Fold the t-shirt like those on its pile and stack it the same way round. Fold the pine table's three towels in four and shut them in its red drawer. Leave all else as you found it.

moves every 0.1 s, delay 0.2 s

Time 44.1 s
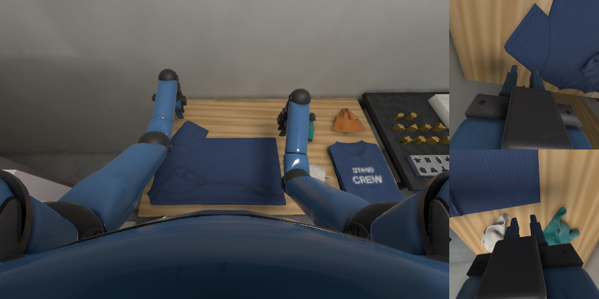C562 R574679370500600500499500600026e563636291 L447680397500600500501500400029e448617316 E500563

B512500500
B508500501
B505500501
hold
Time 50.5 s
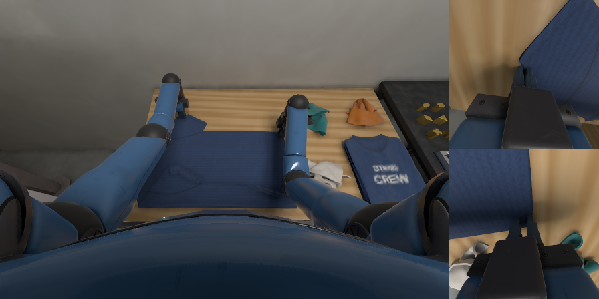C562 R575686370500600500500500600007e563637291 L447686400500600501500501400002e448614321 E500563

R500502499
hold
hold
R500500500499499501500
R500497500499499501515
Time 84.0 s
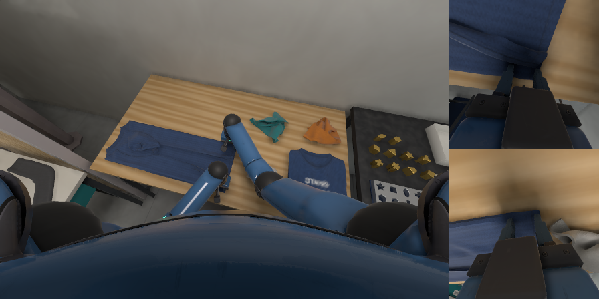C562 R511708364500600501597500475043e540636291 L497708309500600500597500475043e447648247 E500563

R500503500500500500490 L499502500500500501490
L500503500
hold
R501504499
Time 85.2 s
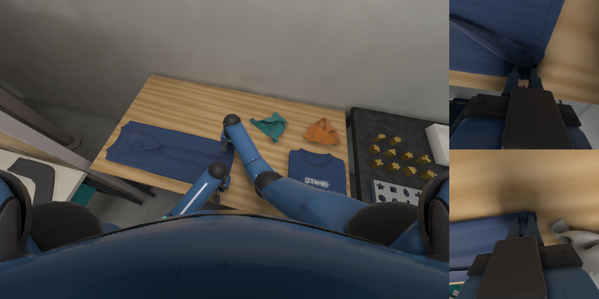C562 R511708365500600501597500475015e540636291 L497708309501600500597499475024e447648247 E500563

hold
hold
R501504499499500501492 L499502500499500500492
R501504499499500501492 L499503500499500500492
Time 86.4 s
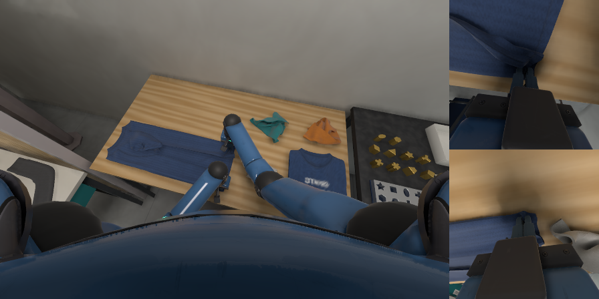C562 R511708364500600501597501475005e540636291 L497708309500600500597500475009e447648247 E500563

hold
hold
hold
hold
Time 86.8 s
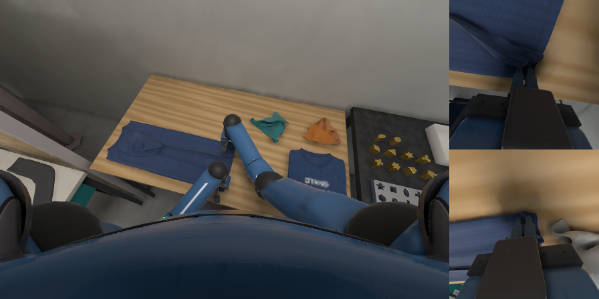C562 R511708364500600501597501475008e541636291 L497708309500600500597500475009e447648247 E500563

hold
hold
R501503499
hold
R501504499
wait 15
R501503499
hold
R501504499
hold
hold
hold
hold
hold
L500504500
hold
L499503500
hold
hold
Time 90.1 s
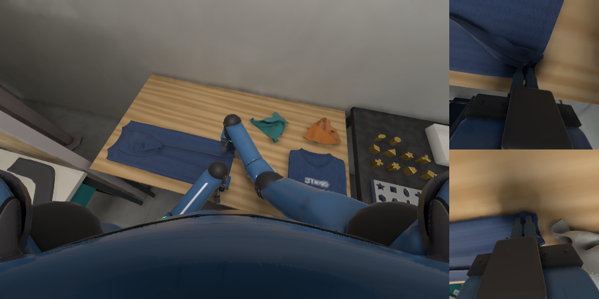C562 R511708364499600501597501475008e541636291 L497708309500600500597500475009e447648247 E500563

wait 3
R501504499499500499495 L500503500500500500495
L500503500500500501495
L499503500500500501495
hold
hold
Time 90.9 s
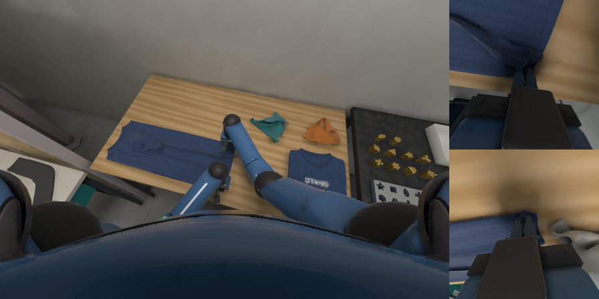C562 R511708364500600501597500475008e540636291 L497708309500600501597500475003e447648247 E500563

hold
R501503499
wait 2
R500504499
hold
L499503500
hold
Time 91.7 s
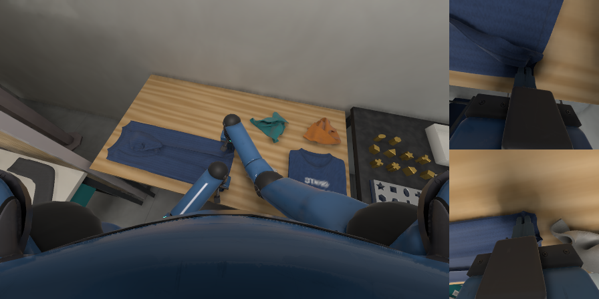C562 R511708364500600501597500475004e540636291 L497708309500600501597500475003e447648247 E500563

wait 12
L499504500
hold
L499503500
hold
hold
hold
hold
hold
hold
hold
hold
hold
R501505499
hold
R501504499 L499504500
hold
hold
L499503500
hold
hold
hold
hold
L499504500
hold
L499503500
hold
hold
hold
hold
R500500499500500500500 L499500500
R500496499 L499496500500499500500
R501491500501500500500 L499491500
R501486500502501500500 L499486500502500499500
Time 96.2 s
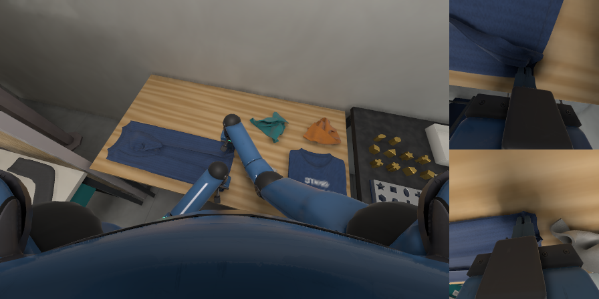C562 R511707364500600501597500475004e541636290 L497708309500600501597500475003e446647246 E500563

R500482499503501500500 L498481500503500499500
R499479499503500500500 L498479500504500499500
R499479500503500501500 L498479501504500499500
R498479501504500501500 L498479501504500499500
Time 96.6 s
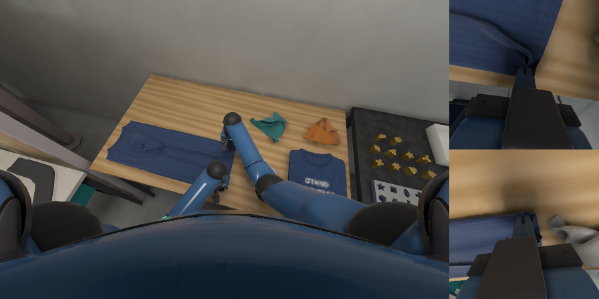C562 R511701364500600504597501475004e541638287 L497701309501600504597500475003e445647244 E500563

R498479501504500501500 L498479501505500499500
R497479501503500501500 L497479500505500499500
R497479500503500501500 L497479500504500499500
R496478501504500501500 L497479501504500499500
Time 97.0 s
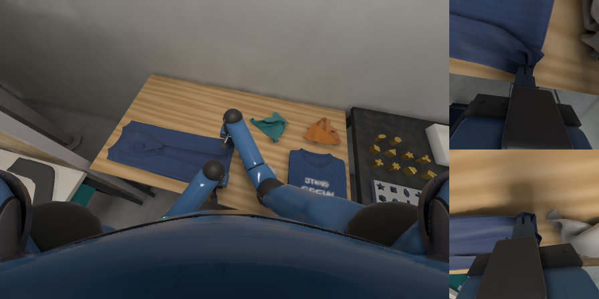C562 R510691364498599510597504475004e542639284 L496691309503599511597500475003e443647242 E500563

R496479501504500501500 L497479501505500499500
R497479501504500502500 L497479501505500499500
R497479501504500502500 L496479501505500499500
R496479501504500501500 L496479501505500499500
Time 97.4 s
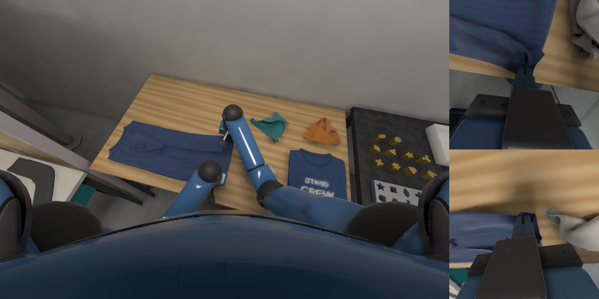C562 R509682365497599516597507475004e542640283 L494682310505598519597500475003e441647240 E500563

R495479501504500501500 L495479501505500499500
R494480501504500502500 L494480501505500499500
R494481501504500501500 L495482501505500499500
R495484501503500501500 L496484502504500499500
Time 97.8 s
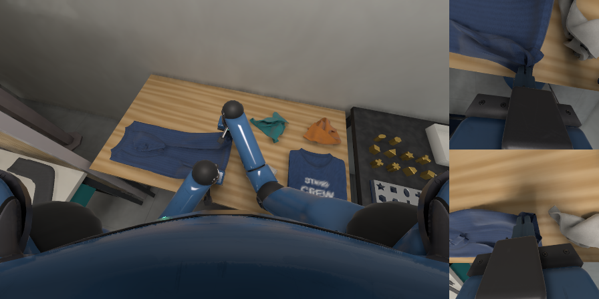C562 R507672365494597522596511476004e542640283 L492672310507596526597500475003e440646239 E500563

R497488501502500501500 L497488501503500500500
R498492501 L498492501503499500500
R499496501501500500500 L499496500
L499498500500500500500
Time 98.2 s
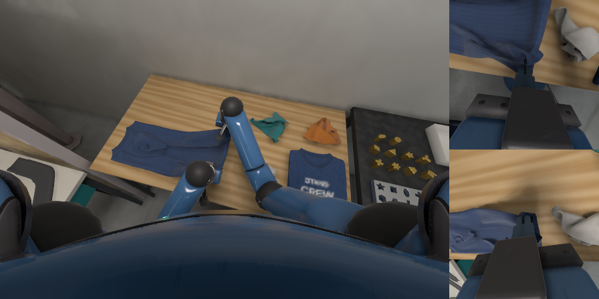C562 R505666365493596526596514477004e541639283 L490666311508594532597500475003e439646238 E500563

L500500500
hold
hold
hold
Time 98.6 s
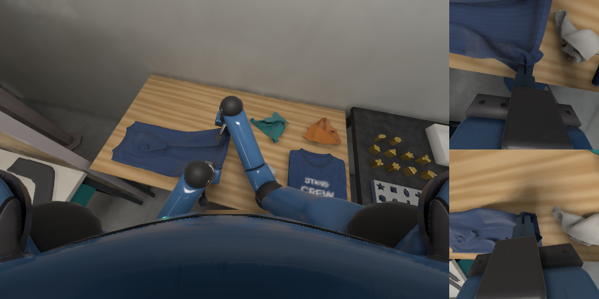C562 R505665366493596527596514477004e541639283 L490665311508594532597500476003e439646238 E500563

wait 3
B501503500
B503511500
B506522500
B509532500
B512541500
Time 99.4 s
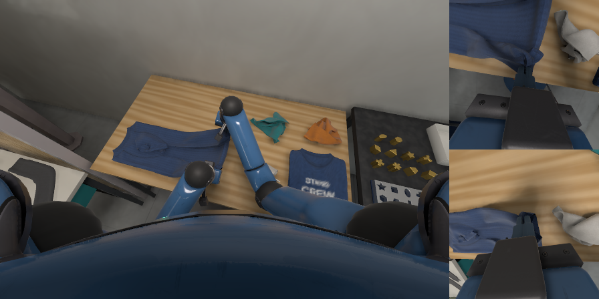C562 R504665366492596527596514477004e537639284 L489665311507594533597501476003e435646239 E500563

B514549501
B516555501
B517559500
B517561500
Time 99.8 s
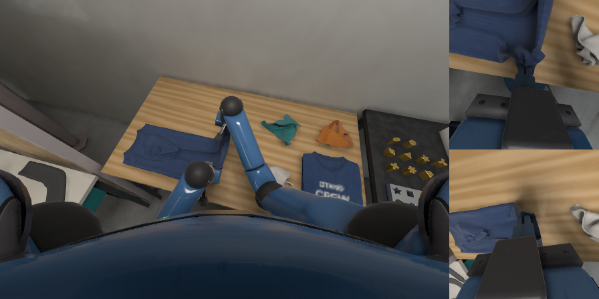C562 R505665366493596527596514477004e541639283 L490665311508594532597500476003e439646238 E500563

B517561500
B517560500
B517557500
B515552500
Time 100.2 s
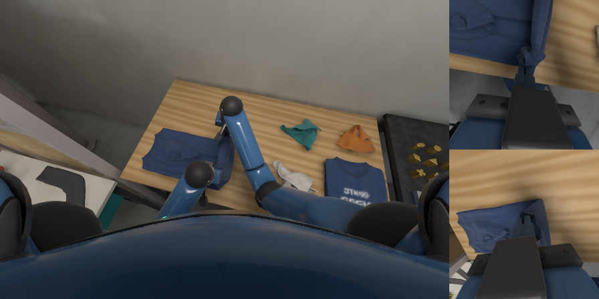C562 R505665366493596527596514477004e537639284 L490665311508594532597500476003e436646239 E500563

B513545500
B510537500
B508527501
B505517501
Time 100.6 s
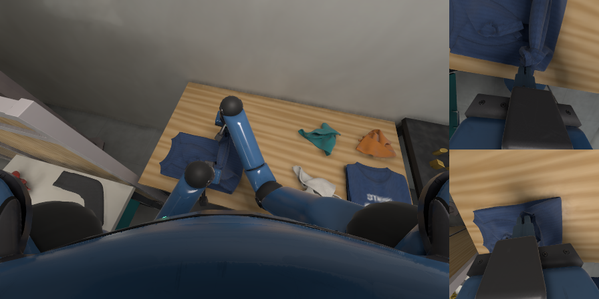C562 R505665365493596527596513477004e540639283 L491665311508594532597500476003e439646238 E500563

hold
L503499499
hold
R502499499500500501500
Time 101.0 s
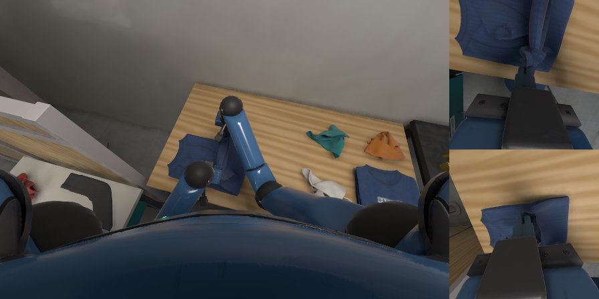C562 R505665365493596527596513477004e542639283 L491665311508594532597500476003e440646237 E500563

hold
hold
hold
hold
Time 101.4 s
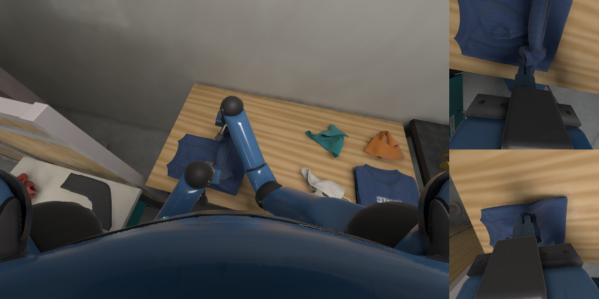C562 R505665365492596527596514477004e541639283 L490665311508594532597500476003e439646238 E500563

hold
hold
hold
hold
